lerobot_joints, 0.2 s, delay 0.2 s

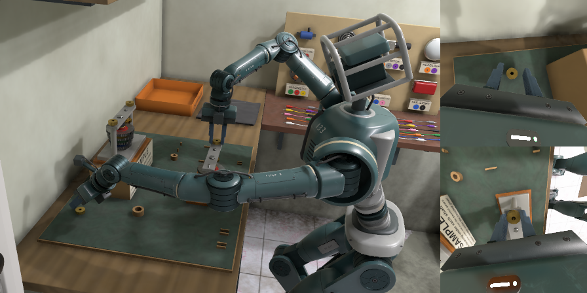R joints 127 12 -118 90 -52 74 141, 447 -22 163, 0 0 -100, -98 -21 0, 27. L joints 85 32 -87 40 -89 45 -7, 758 324 61, 65 -14 -75, -22 -98 -1, 42. Torso joints 285. Base. Camera 134 1255 825, 20 -86 -46, -96 -27 8
{"right_j1.pos": 127.4, "right_j2.pos": 11.9, "right_j3.pos": -118.5, "right_j4.pos": 89.7, "right_j5.pos": -52.1, "right_j6.pos": 74.5, "right_j7.pos": 141.1, "right_grip.pos": 25, "left_j1.pos": 84.7, "left_j2.pos": 31.7, "left_j3.pos": -87.4, "left_j4.pos": 39.6, "left_j5.pos": -88.7, "left_j6.pos": 44.8, "left_j7.pos": -6.7, "left_grip.pos": 38, "t1.pos": 284.7, "forward.pos": 0.0, "left.pos": 0.0, "turn_left.pos": 0.0}

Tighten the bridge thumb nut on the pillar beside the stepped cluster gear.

{"right_j1.pos": 121.6, "right_j2.pos": 14.6, "right_j3.pos": -110.6, "right_j4.pos": 89.8, "right_j5.pos": -59.2, "right_j6.pos": 79.8, "right_j7.pos": 97.6, "right_grip.pos": 38, "left_j1.pos": 84.7, "left_j2.pos": 31.7, "left_j3.pos": -87.4, "left_j4.pos": 39.6, "left_j5.pos": -88.7, "left_j6.pos": 44.8, "left_j7.pos": -6.7, "left_grip.pos": 38, "t1.pos": 284.7, "forward.pos": 0.0, "left.pos": -0.1, "turn_left.pos": 0.0}
